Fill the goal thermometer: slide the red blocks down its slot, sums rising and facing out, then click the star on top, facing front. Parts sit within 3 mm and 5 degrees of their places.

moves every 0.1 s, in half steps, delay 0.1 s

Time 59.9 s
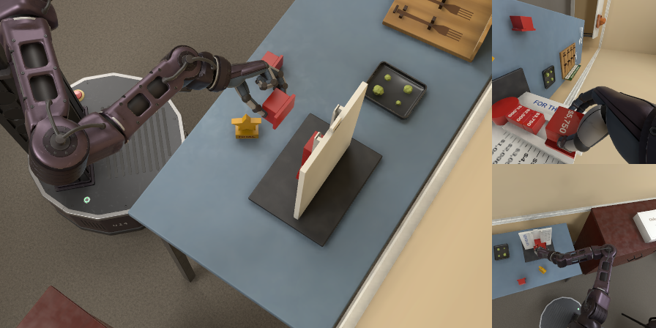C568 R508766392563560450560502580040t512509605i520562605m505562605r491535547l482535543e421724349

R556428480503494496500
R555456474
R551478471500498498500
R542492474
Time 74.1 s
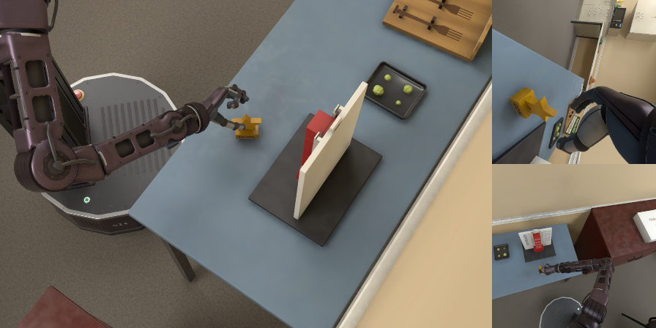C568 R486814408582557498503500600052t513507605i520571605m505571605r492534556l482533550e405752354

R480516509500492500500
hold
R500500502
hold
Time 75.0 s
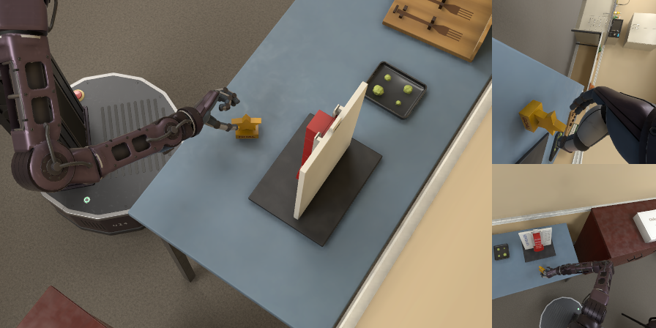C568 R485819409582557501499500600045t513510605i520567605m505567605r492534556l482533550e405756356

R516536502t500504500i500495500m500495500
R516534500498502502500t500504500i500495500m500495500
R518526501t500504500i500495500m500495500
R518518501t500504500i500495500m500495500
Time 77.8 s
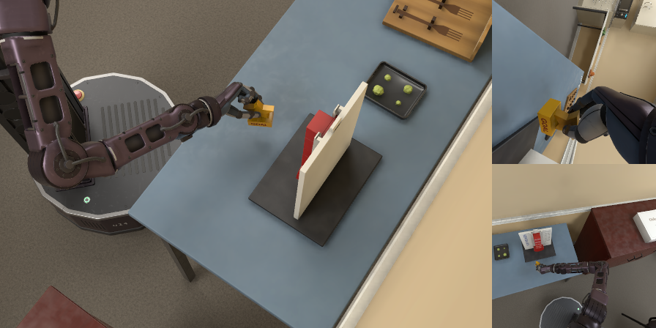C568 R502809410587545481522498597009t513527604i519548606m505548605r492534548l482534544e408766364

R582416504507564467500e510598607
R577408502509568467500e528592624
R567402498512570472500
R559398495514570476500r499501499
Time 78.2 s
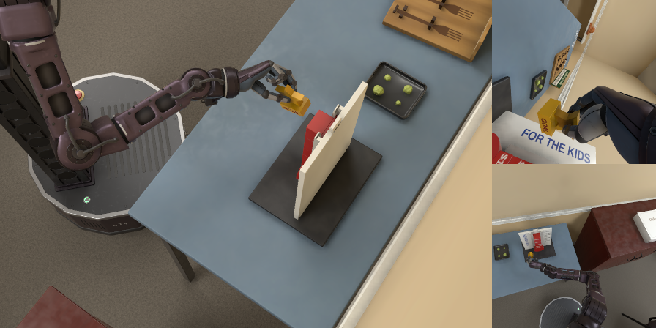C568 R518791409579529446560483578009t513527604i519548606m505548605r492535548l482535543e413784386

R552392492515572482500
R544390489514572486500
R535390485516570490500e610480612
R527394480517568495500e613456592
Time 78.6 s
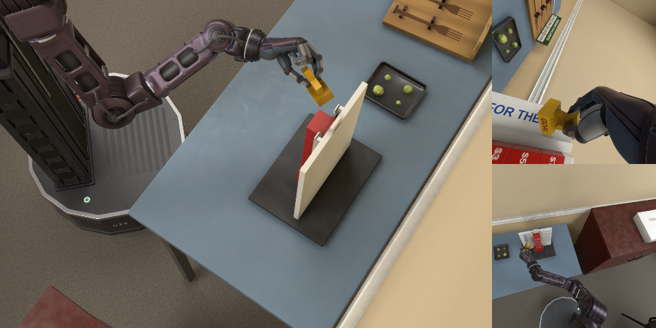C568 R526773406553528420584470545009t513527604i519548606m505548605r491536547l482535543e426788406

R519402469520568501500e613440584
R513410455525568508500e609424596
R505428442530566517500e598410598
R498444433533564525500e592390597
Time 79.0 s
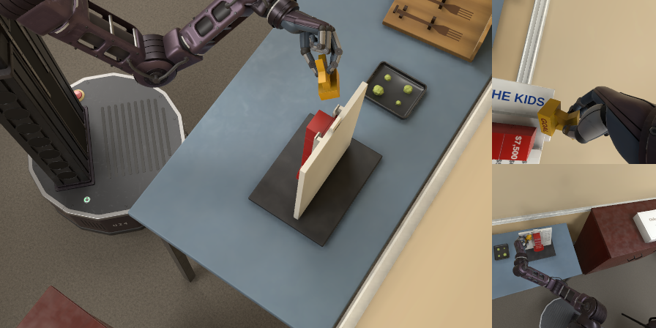C568 R530752398506543410594469491009t513527604i519548606m505548605r491536547l482535543e452772429

R492456430532562531500e586370586
R494466436530556531500e578356560
R506480450520540525500e559374521
R518492460511524518500e545404487
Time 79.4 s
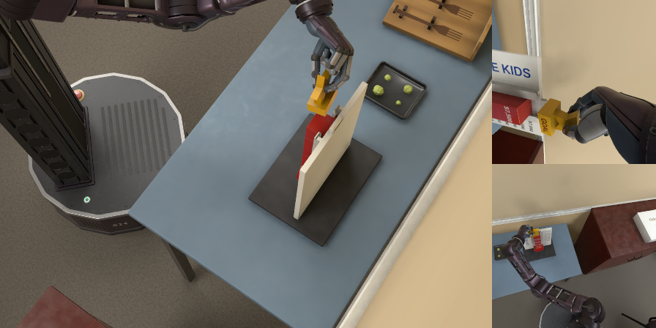C568 R528745384461558428585494448009t513527604i519548606m505548605r491536547l482535543e468747441

R529506468505510509500
R532514475
R521512485
hold
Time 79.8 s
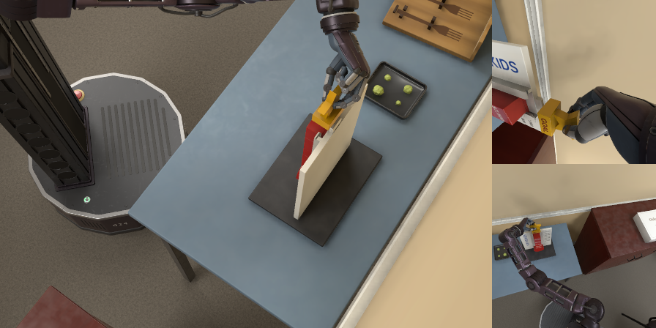C568 R533747378452557433582501442009t513527604i519548606m505548605r491536547l482535543e472738435

R500498502
hold
R498498502
hold
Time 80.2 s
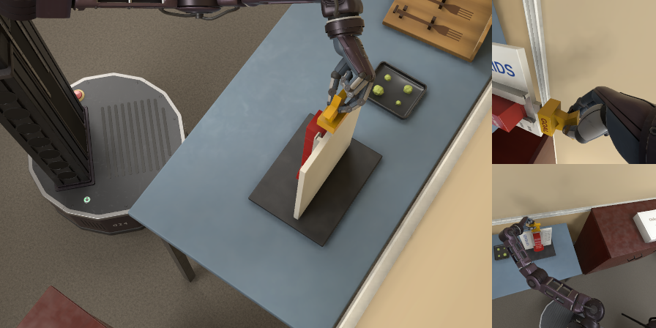C568 R534747378453557433582500442009t513527604i519548606m505548605r491536547l482535543e472738434

hold
R497502504
R497506504500498500500
R497510504500496498500e497516495
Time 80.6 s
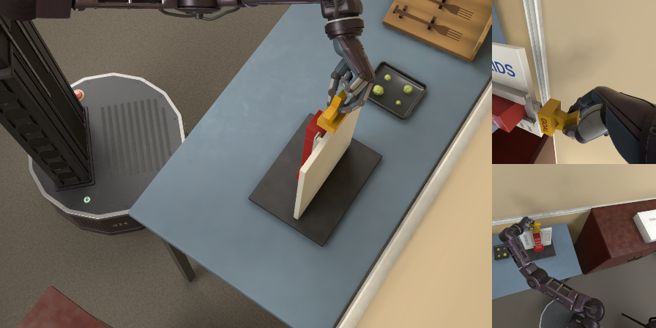C568 R534747378453558433582500443009t513527604i519548606m505548605r491536547l482535543e472738434

R498510502500496498500e495518493
R498510502
R498512502
R498510502
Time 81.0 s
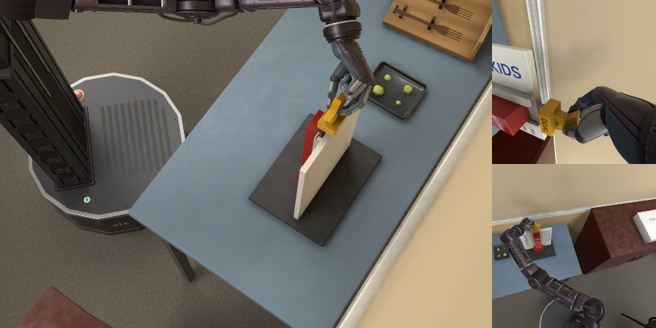C568 R534750378455558432583500444009t513527604i519548606m505548605r491536547l482535543e471741434

R498510502
R498510502
R498510502
hold
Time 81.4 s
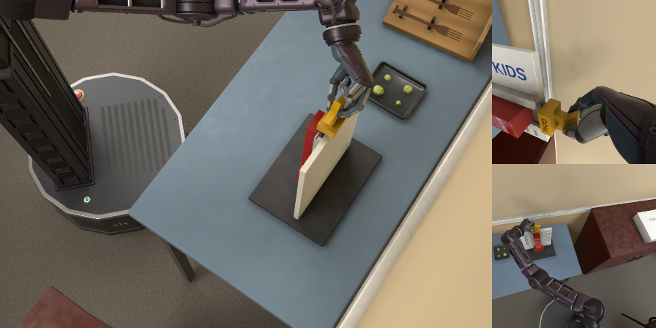C568 R534753378455558432583500444009t513526604i519548606m505548605r491536547l482535543e471742434

hold
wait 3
R496496501
hold
R495496503
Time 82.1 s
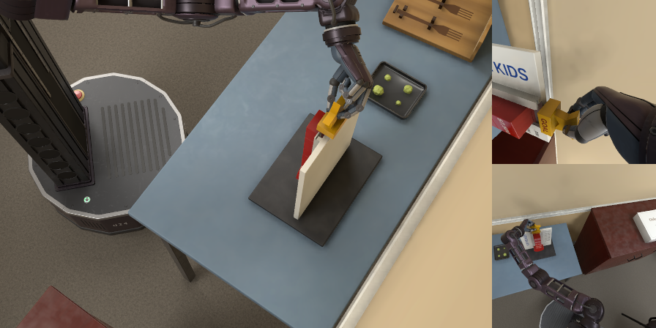C568 R534753378455558432583500444009t513526604i519548606m505548605r491536547l482535543e471743434

hold
hold
hold
R498500502t503526489i498486494m499487493r500500501l500500501
R498506502t505538479i496480490m498481489
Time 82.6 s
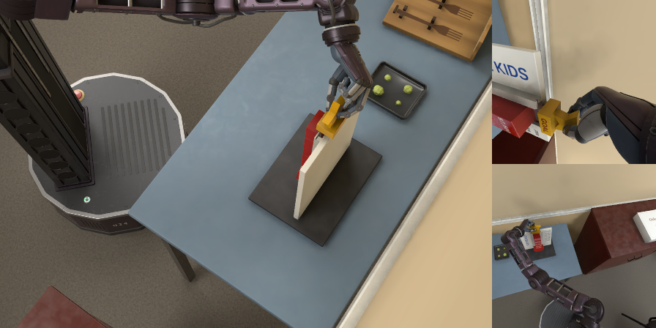C568 R534753378455558432583500444008t513527604i520548605m506548605r491536547l482535543e471743434

R496510501t506541475i495478488m498479487
R496510501r500500499
R498514502i494479489l500500499
R498518502
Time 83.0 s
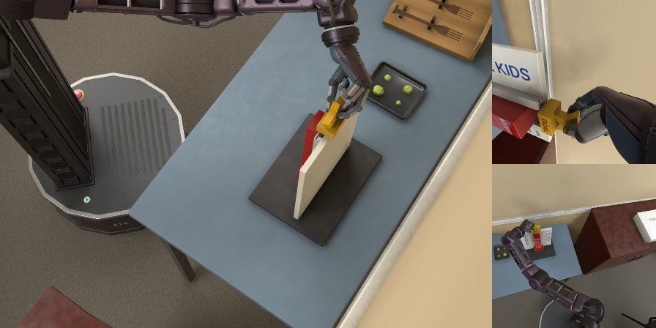C568 R534754378455558432583499444007t512527604i521547605m505547605r491536547l481535543e470743434

R498522500
R498526500
R498528500504500503500t507541474
R496532499
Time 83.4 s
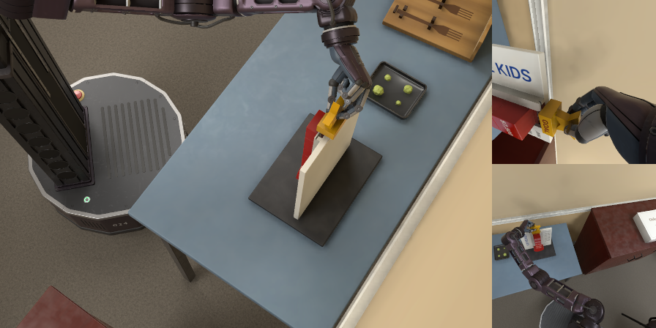C568 R534754378455558432583498444007t511528604i520547605m505548605r491536547l481535542e470743433

R496536499
R502502498500500500500
hold
hold
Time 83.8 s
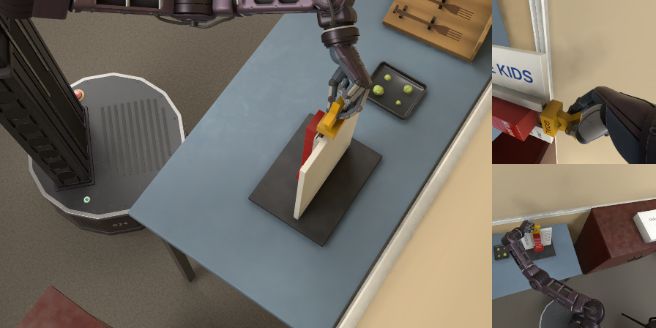C568 R534755378455558432583498444007t509527604i521547605m505548605r491536547l481535542e470744433

hold
hold
hold
R500500498
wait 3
R500498498
hold
R500496498
R500494500
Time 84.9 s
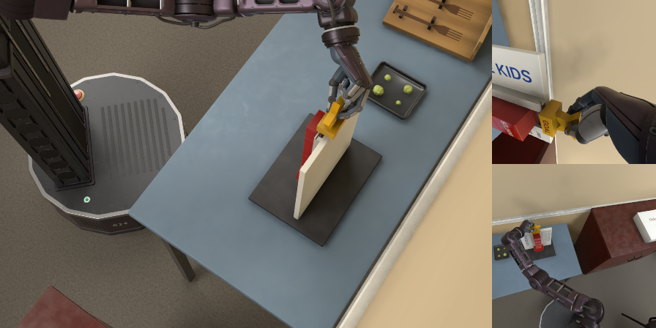C568 R534754378455558432583498444007t510527604i521547605m505548605r491536547l481535542e470744433

hold
R500500500
hold
Rt507541474m498480488
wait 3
R502498498t504529487i496486494m499486493
R502496500t501507498i499497499m500497499
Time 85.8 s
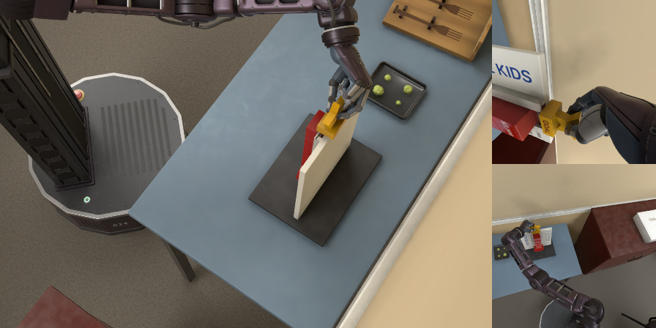C568 R534754378455558432583498444007t509527604i521547605m506548605r491536547l481535542e470744433

Rt500499500i500502500m499502500
R502492502t500497500i501504500m498504500
R505476509t500496500i501508500m500507500r500500501l500500501
R508458515t502485499i500518500m499518500r500500503l501499503
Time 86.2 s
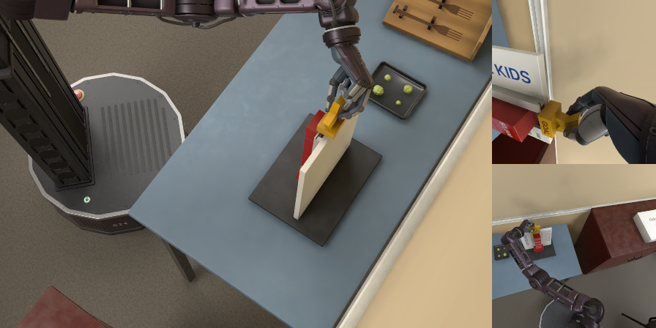C568 R535754378455558432583498444015t510523605i521550605m506550605r491536547l481535542e471742433

R509446520500498500500t503476499i500522500m499522500r500499503l501498503
R511440524500496500500t502483500i499517500r500498505l501499503e508456511
R510436526500488500500t501493500r500500503e506468515
R510438526500478500500t500501500r500500503e502486516
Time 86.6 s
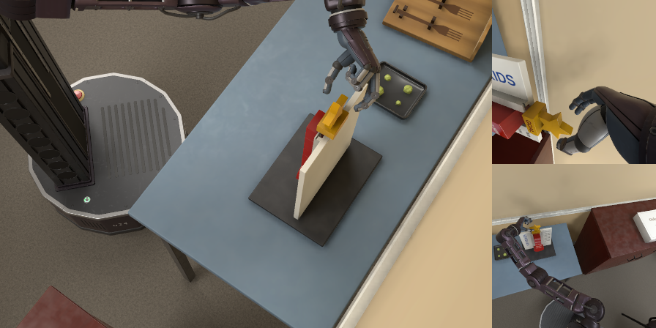C568 R537743382457558431584498446057t512503604i521572606m505572605r491534551l482533546e473734435

R509442524500472500500r500500503l500500501e496504512
R507448521500470500500r500500502l500500501e497508508
R504462517500476500500r500500502l500500501e497508504
R500474512500484500500l500500501e498506502
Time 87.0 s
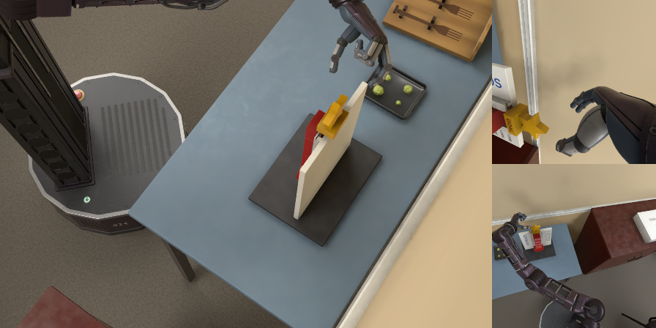C568 R540733386469558425592499461056t512504604i520573606m505573605r491534554l482533547e472735437

R499486506498492500500l500500501
Rr500499501l500500501
R498498502l501500501
hold
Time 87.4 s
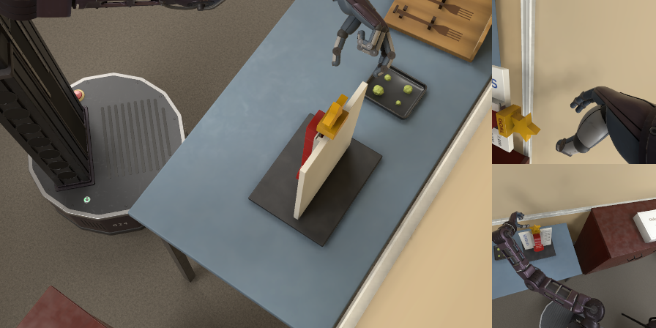C568 R540730387474557422595498468056t512504604i520573606m505573605r491534556l481533549e472736437

hold
Rl500500501
hold
hold
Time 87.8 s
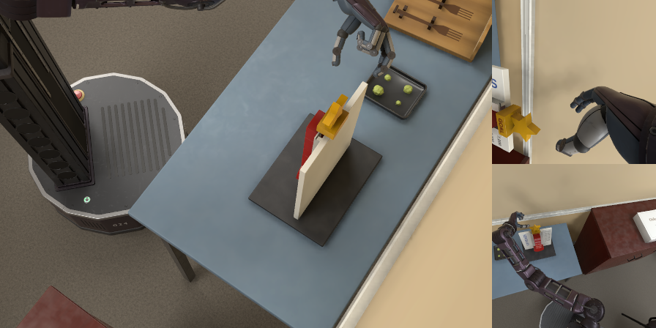C568 R540730387474557422595498468056t512504604i520573606m505573605r491533556l482533549e472736437

hold
hold
hold
hold
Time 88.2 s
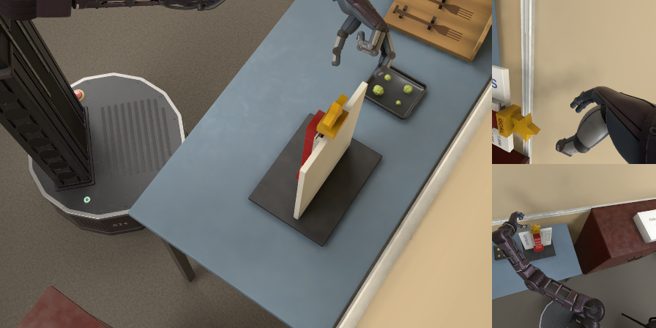C568 R540730387474557422595498468056t512504604i520573606m505573605r491533556l482533550e472736437

done
